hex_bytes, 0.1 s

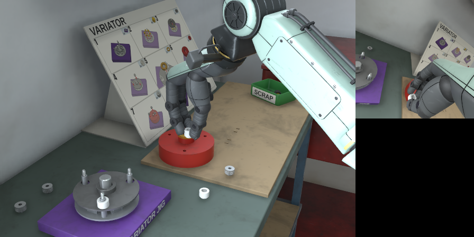R 21 347 687, 1 100 0, -58 0 81, 9, tips 20 41 148, 31 69 150, 8 70 150, -13 52 67. Camera 1278, 0 43 90, 100 0 0

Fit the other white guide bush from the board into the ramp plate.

91E80D80A7FF7F8876FFF800800800800800800800800800800800800
